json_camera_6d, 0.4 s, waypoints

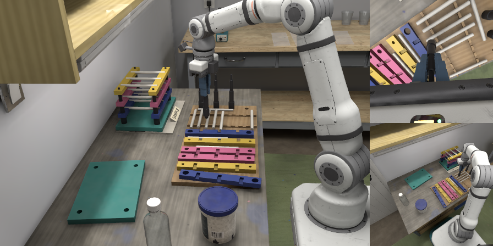R 70 -108 1302, 6 87 49, 56 -44 70, 11. Base. Camera 706, -6 -87 -49
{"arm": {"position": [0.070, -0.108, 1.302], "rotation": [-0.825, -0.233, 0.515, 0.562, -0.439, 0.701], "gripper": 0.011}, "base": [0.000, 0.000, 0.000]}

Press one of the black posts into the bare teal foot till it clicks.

{"arm": {"position": [-0.047, -0.060, 1.217], "rotation": [-0.840, -0.218, 0.496, 0.539, -0.438, 0.719], "gripper": 0.000}, "base": [0.000, 0.000, 0.000]}
